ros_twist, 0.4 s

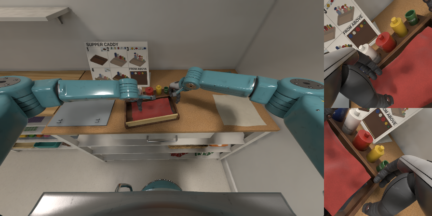R 578 -71 896, -4 -2 -100, 91 41 -4, 47, tips 15 16 124, 21 78 125, 4 79 126. L 525 122 897, -4 -1 -100, -98 -17 4, 47, tips 15 -16 124, 21 -77 125, 4 -78 125. Base. Head 0 52. Camera 142 1 1359, 62 0 -79, 0 -100 0

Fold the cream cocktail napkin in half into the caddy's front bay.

right_twist: {linear: {x: 0.119, y: -0.132, z: 0.003}, angular: {x: 0.01, y: -0.05, z: 0.01}}
right_gripper: {position: 0.048}
right_thumb: {thumb_x: 0.000, thumb_y: 0.000, thumb_z: 0.000}
right_index: {index_x: 0.000, index_y: 0.000, index_z: 0.000}
right_middle: {middle_x: 0.000, middle_y: 0.000, middle_z: 0.000}
left_twist: {linear: {x: 0.080, y: -0.173, z: 0.007}, angular: {x: 0.02, y: -0.06, z: 0.16}}
left_gripper: {position: 0.048}
left_thumb: {thumb_x: 0.000, thumb_y: 0.000, thumb_z: 0.000}
left_index: {index_x: 0.000, index_y: 0.000, index_z: 0.000}
left_middle: {middle_x: 0.000, middle_y: 0.000, middle_z: 0.000}
cmd_vel: {linear: {x: 0.000, y: 0.000}, angular: {z: 0.000}}
head: {pan: 0.00, tilt: 0.00}
